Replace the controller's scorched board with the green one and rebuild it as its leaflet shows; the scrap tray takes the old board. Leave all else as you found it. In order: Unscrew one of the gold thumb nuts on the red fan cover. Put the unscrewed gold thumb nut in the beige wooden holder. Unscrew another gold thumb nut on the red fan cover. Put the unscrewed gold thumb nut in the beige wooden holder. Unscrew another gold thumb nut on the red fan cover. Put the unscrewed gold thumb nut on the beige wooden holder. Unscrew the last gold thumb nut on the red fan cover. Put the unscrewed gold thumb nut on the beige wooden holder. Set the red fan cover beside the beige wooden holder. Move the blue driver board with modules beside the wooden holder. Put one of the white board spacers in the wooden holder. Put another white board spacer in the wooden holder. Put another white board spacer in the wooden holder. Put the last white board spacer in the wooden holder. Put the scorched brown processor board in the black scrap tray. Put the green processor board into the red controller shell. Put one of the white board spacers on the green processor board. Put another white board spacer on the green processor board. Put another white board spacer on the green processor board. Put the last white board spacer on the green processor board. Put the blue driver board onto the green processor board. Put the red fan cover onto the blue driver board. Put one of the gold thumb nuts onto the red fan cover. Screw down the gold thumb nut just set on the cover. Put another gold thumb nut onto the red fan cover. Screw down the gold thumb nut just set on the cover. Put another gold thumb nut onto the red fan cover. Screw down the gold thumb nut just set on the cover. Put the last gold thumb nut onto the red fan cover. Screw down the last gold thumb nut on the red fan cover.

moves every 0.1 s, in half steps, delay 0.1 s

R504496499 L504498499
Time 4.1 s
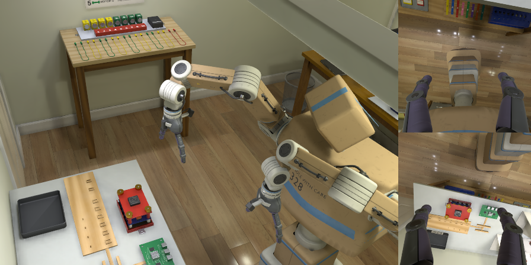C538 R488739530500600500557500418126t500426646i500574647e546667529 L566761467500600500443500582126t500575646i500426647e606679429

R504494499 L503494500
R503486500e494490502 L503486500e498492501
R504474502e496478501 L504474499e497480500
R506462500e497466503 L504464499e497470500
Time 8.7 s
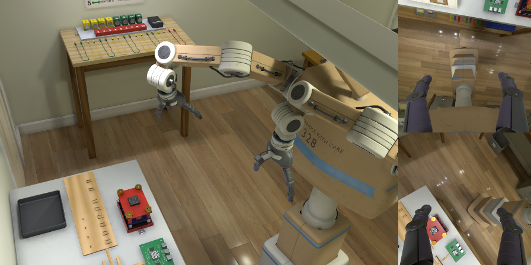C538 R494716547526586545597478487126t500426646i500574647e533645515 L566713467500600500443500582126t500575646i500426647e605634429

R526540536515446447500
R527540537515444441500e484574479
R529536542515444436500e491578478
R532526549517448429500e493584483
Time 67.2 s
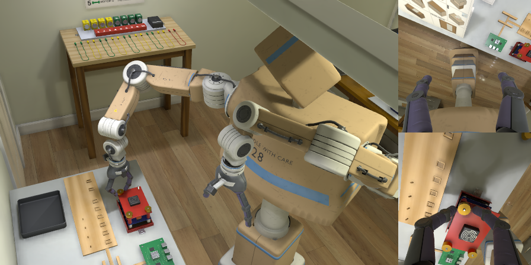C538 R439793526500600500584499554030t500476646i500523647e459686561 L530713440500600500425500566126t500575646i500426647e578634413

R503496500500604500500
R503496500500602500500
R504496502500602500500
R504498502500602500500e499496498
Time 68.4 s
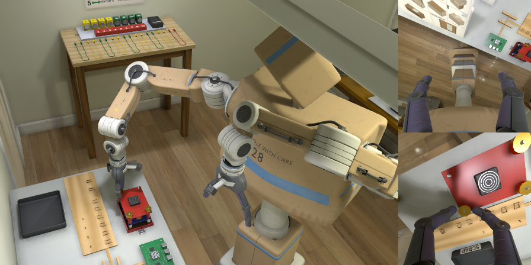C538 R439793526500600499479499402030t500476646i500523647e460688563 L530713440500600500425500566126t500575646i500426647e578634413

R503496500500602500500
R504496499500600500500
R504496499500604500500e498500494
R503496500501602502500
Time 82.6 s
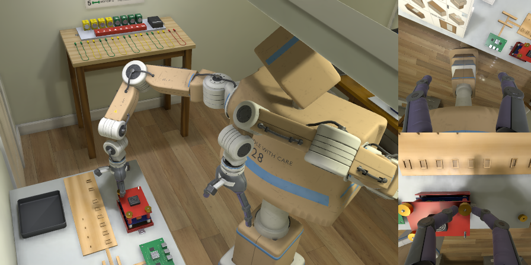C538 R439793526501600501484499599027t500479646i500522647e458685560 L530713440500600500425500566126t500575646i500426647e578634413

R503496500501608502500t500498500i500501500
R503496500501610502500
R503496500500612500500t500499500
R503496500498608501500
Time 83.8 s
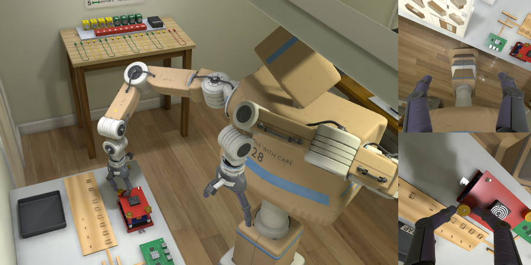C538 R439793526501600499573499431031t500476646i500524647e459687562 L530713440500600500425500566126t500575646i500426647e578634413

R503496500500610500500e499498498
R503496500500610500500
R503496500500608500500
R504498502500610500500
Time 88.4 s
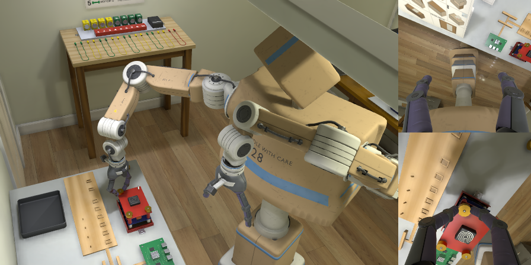C538 R439793526500600501546499589020t500481646i500518647e458686561 L530713440500600500425500566126t500575646i500426647e578634413

R504496499500398500500e496494493
R504494499500398500500
R506494500500398500500
R506494500500400500500
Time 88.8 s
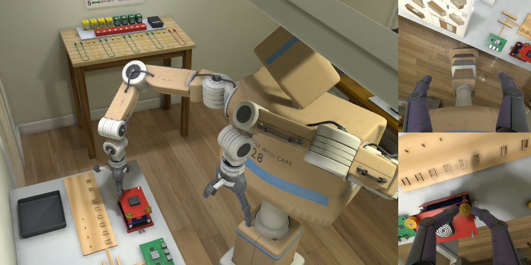C538 R439793526500600501471499596019t500482646i500518647e458685560 L530713440500600500425500566126t500575646i500426647e578634413

R506494500500404500500
R504494499500440500500
R504494499500480500500
hold
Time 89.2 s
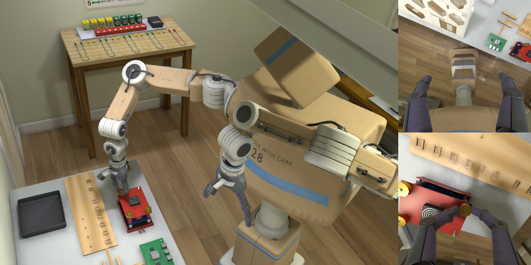C538 R439793526499600501431499573020t500483645i500519647e458684560 L530713440500600500425500566126t500575646i500426647e578634413

hold
R504494502500504500500t500508497i500487496
R504494502500516500500t500503499i500496499
R504494502500552500500t500499500i500501500
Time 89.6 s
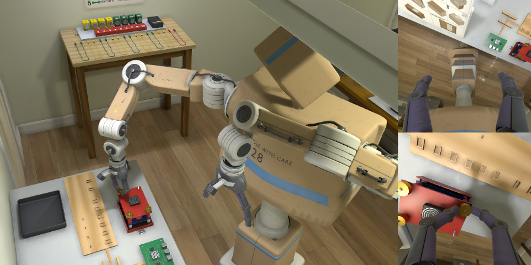C538 R439793526500600501435499576020t500482646i500519647e458684560 L530713440500600500425500566126t500575646i500426647e578634413

R503496500500588500500t500497500i500503500e499500496
R503496500500606500500t500495500i500504500
R502496499500610500500
R503498500500612500500t500498500
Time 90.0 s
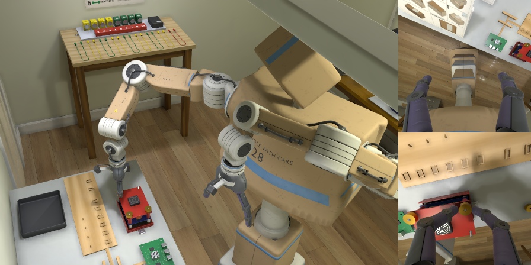C538 R439793526500600501503499600028t500478646i500523647e458685560 L530713440500600500425500566126t500575646i500426647e578634413

R503496500500612500500t500499500
R503496500500608500500t500499500
R503496500501610502500
R503496500501610502500e498502494
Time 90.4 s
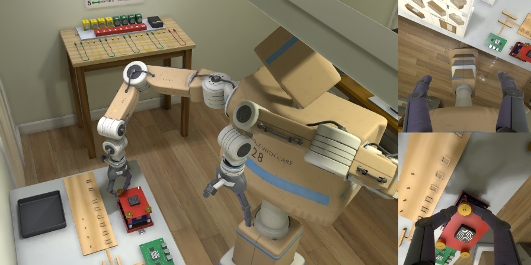C538 R439793526501600500576499564030t500477646i500524647e459686561 L530713440500600500425500566126t500575646i500426647e578634413

R504496502500610500500
R503496500500610500500
R503498500500608500500
R504498502500610500500
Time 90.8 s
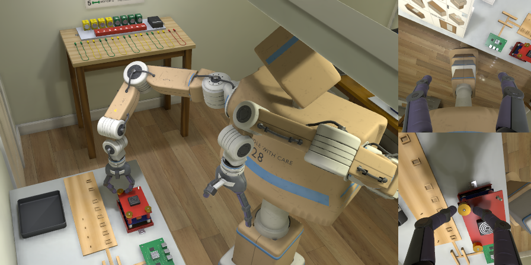C538 R439793526501600500599499487030t500476646i500524647e459687562 L530713440500600500425500566126t500575646i500426647e578634413

R504496502500610500500
R503496500500608500500
R503496500500612500500e499498498
R503496500500610500500
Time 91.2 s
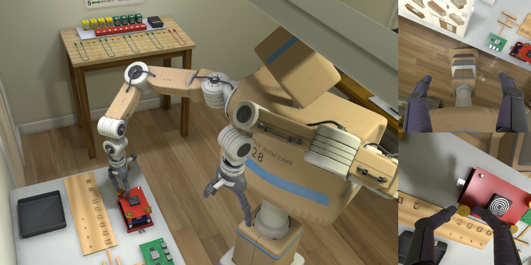C538 R439793526501600499558499418030t500476646i500524647e459687562 L530713440500600500425500566126t500575646i500426647e578634413

R502496499500610500500
R503496500500608500500
R503496500500608500500
R503496500500608500500
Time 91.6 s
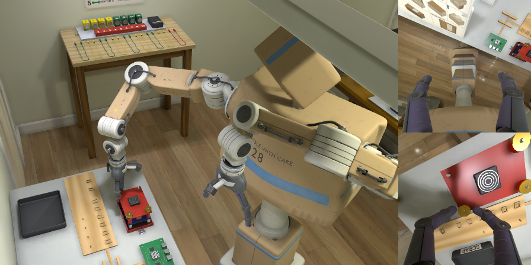C538 R439793526500600499478499402030t500476646i500524647e460688563 L530713440500600500425500566126t500575646i500426647e578634413

R504496499500610500500
R506496500500612500500
R503496500500610500500
R503498500501610502500e498500494
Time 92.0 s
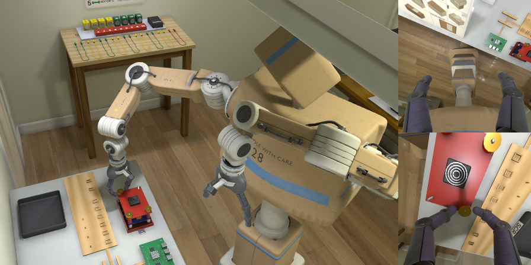C538 R439792526500600500413500452030t500476646i500524647e460689563 L530713440500600500425500566126t500575646i500426647e578634413

R503498500501600502500
R502496499500562500500
R504496502500522500500
hold
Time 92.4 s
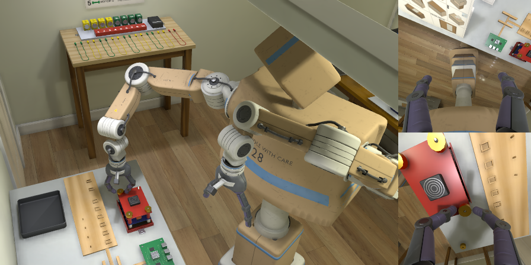C538 R439793526500600500400500498030t500476646i500524647e460688563 L530713440500600500425500566126t500575646i500426647e578634413

R503496500
Rt500504500i500494499
hold
Rt500504500i500494499
Rt500504500i500499500
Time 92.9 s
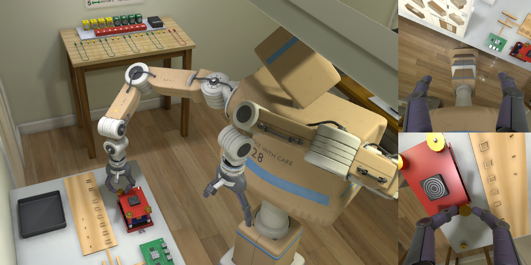C538 R439793526500600500400500498024t500480646i500520647e460688563 L530713440500600500425500566126t500575646i500426647e578634413

Rt500502500
Rt500503499i500493498
Rt500506497i500486495
Rt500509496i500482493
R504496499500494500500
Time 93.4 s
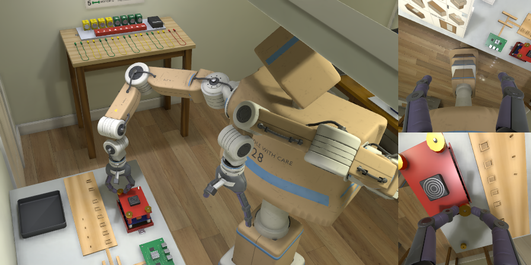C538 R439793526500600500400500498020t500482645i500519646e460689563 L530713440500600500425500566126t500575646i500426647e578634413

R504496499500458500500t500510497
R504496499500418500500
R504496499500402500500t500509497
R503496500500398500500
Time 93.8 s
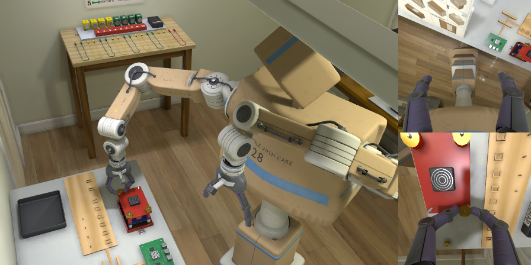C538 R439793526499600500414500449020t500482645i500519646e460688563 L530713440500600500425500566126t500575646i500426647e578634413

R503496500500398500500
R503496500500396500500
R504496499499398498500e495496491
R504496499499398498500
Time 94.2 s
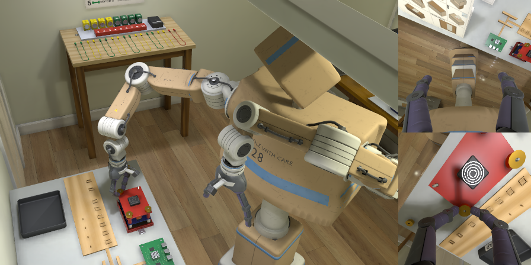C538 R439793526500600500474500403020t500482645i500518646e460688563 L530713440500600500425500566126t500575646i500426647e578634413

R503496500500396500500
R503496500500398500500
R503496497500398500500
R503496497498398501500
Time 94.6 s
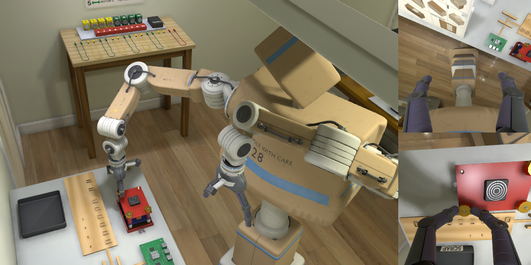C538 R439793526501600500550499413020t500481646i500517646e459687562 L530713440500600500425500566126t500575646i500426647e578634413

R503496500498398501500
R502496499500398500500t500511496i500486495
R503496497500398500500e495492491
R503496497500398500500
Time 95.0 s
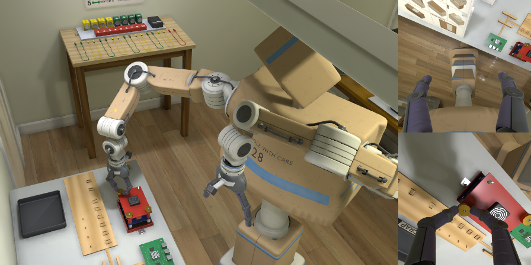C538 R439793526501600500596499473020t500481646i500517646e459686562 L530713440500600500425500566126t500575646i500426647e578634413

R503496497500398500500
R503496497500396500500
R503496497498396501500
R503496497498396501500
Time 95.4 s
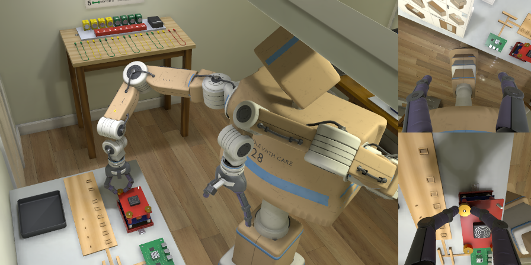C538 R439793526501600500588499548020t500482645i500518646e458686561 L530713440500600500425500566126t500575646i500426647e578634413

R504496499500396500500
R503496497500398500500
R503496497500398500500e495496488
R504496499500398500500
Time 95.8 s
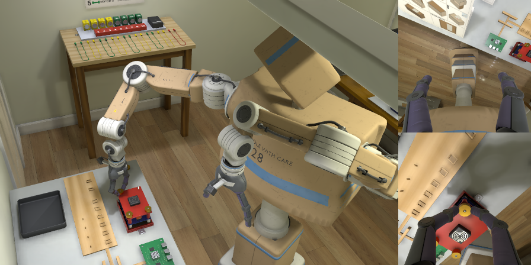C538 R439793526500600501529499596020t500482645i500518646e458685560 L530713440500600500425500566126t500575646i500426647e578634413

R504496499500396500500
R504494499500398500500
R503492500499398498500
R503492500499404498500
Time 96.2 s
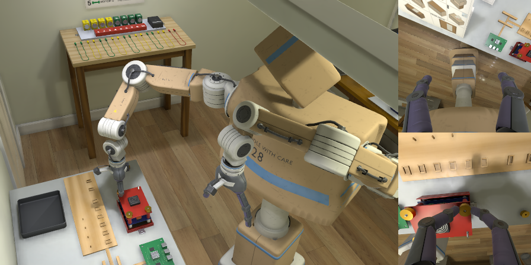C538 R439792526500600501454499589019t500482645i500518646e458684560 L530713440500600500425500566126t500575646i500426647e578634413

R503494500500440500500
R503496500500480500500
hold
hold
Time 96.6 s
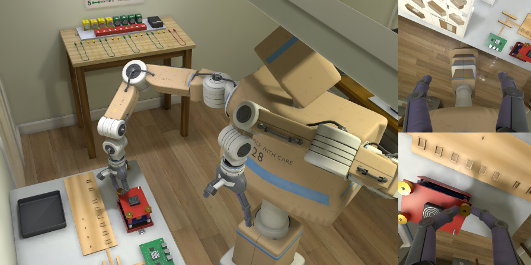C538 R439792526500600501431500573019t500482645i500518646e458684560 L530713440500600500425500566126t500575646i500426647e578634413

R503480500
R504462502498502501500
R505462514498514501500
R504474531500530500500
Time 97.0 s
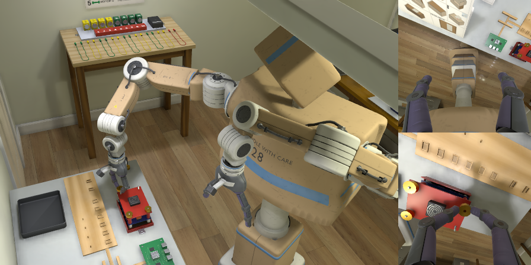C538 R439787527500600500435500576019t500482645i500518646e460682564 L530713440500600500425500566126t500575646i500426647e578634413

R504488555500556500500
R504502574500576500500
R505520581500588500500
R505534581500592500500
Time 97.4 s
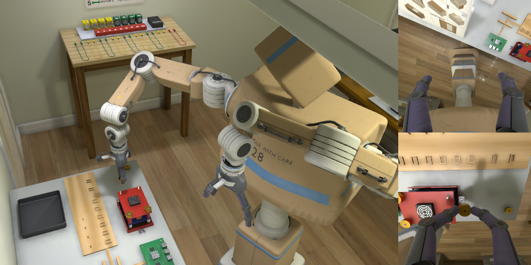C538 R439788541500600500482500598019t500482645i500518646e465682574 L530713440500600500425500566126t500575646i500426647e578634413

R505542578501594502500
R505546575501592502500
R505548575500592500500
R505548575500592500500
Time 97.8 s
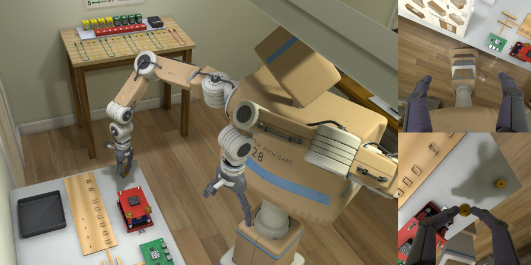C538 R439799558501600500551500586019t500482645i500518646e467683576 L530713440500600500425500566126t500575646i500426647e578634413

R504546571501588502500
R504540563501576502500
R503528543500552503500
R504520523500530503500
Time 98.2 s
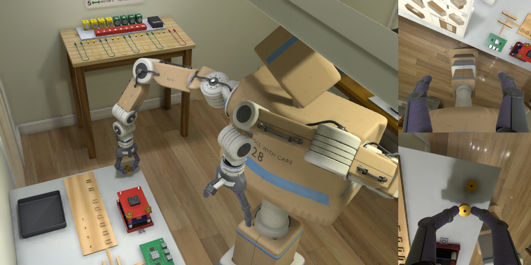C538 R440808572501600500589499546019t500482645i500518646e466687574 L530713440500600500425500566126t500575646i500426647e578634413

R504518507
R503514503500502500500
R503508500
R503500500501500502500
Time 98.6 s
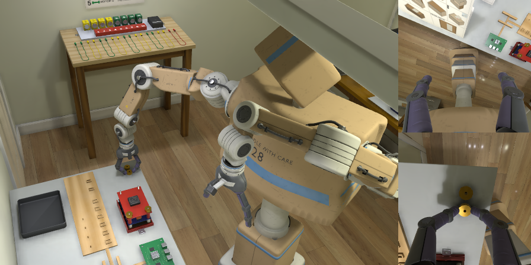C538 R439812573501600500591499542019t500482645i500518646e465691571 L530713440500600500425500566126t500575646i500426647e578634413

hold
hold
Rt500507498i500488496
Rt500502499i500496499
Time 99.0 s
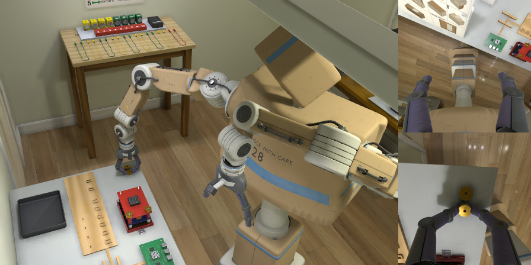C538 R440812573500600501591500542020t500482645i500518646e465690571 L530713440500600500425500566126t500575646i500426647e578634413

Rt500499500i500501500
Rt500497500i500503500
Rt500496500i500505500
hold
hold
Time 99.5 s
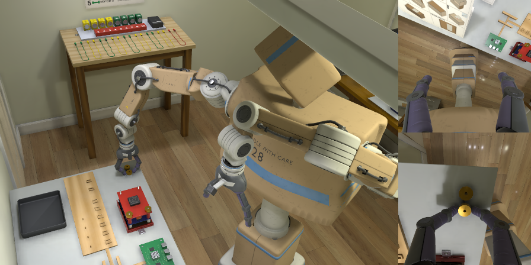C538 R440812573500600501591500542027t500478646i500522646e465691571 L530713440500600500425500566126t500575646i500426647e578634413

Rt500498500
R503492500i500501500
R503476497500502500500
R505458490500510500500
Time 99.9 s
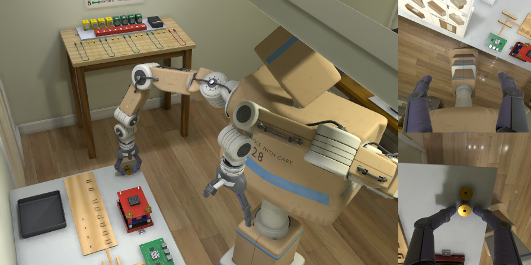C538 R440811573500600501591500541032t500476646i500524647e465689572 L530713440500600500425500566126t500575646i500426647e578634413

R509450471500534500500
R510448448500560500500
R513444430500582500500
R515440420500592500500
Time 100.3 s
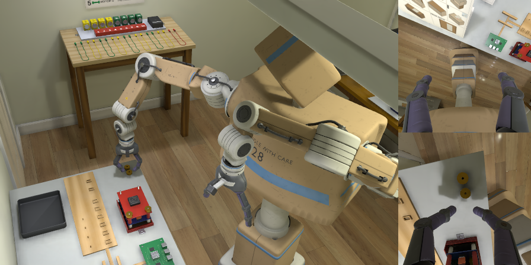C538 R441800562500600501600500501032t500476646i500524647e468683578 L530713440500600500425500566126t500575646i500426647e578634413

R515440417499594498500
R515442415499596498500
R517448410499598498500
R517458408500598497500
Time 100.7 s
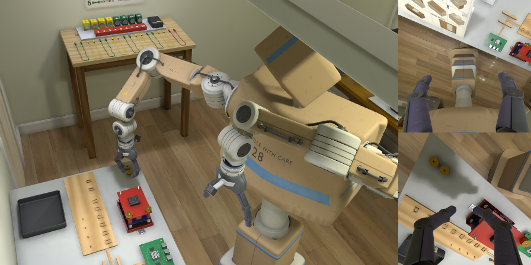C538 R444788544499600500575500434032t500476646i500524647e468681577 L530713440500600500425500566126t500575646i500426647e578634413

R519478406500596497500
R518492399500598500500
R519496401500594500500
R519496398499596498500
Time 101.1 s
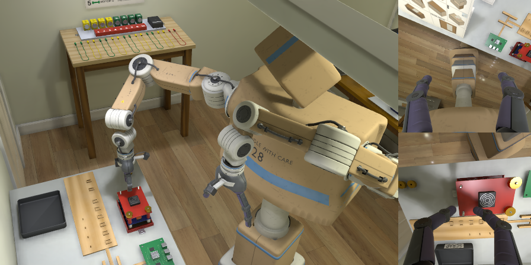C538 R447785523500600500513500401032t500476646i500524647e460685565 L530713440500600500425500566126t500575646i500426647e578634413

R519498398499596498500
R520498402500594500500
R516502422500576500500
R510508448500552500500
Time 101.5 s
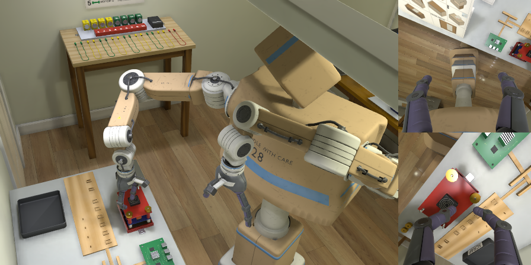C538 R450786502500600500450500413032t500476646i500524647e455690549 L530713440500600500425500566126t500575646i500426647e578634413

R507516472500530500500
R505522490498510501500
R504526499e499508490
R503524500
